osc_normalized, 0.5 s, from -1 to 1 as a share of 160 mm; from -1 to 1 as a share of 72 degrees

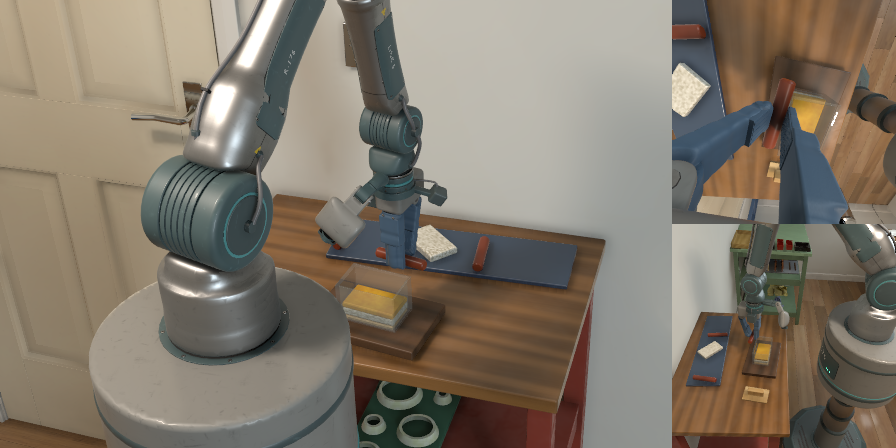R 405 -197 114, 1 0 -100, -90 43 -1, 16. Camera -1108 -351 1165, 83 14 -54, 12 -99 -7

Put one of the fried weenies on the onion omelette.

[-0.096, 0.190, -0.030, 0.000, -0.001, 0.055, 0.68]
